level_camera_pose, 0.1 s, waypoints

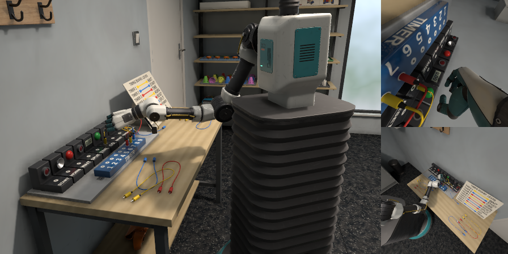R -379 460 1288, -78 41 48, -51 2 -86, 11, tips 17 28 107, 17 66 108, 7 43 74, -10 40 66, -21 39 60. Base. Camera 1307, -1 34 94, 100 3 0
R405615572422541548449502414011t500500500i500500500m500500500r500500500l500500500 B500500500

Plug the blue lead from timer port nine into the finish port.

R414612567423542548448503414012t500499500i499500500m500501499r500499499
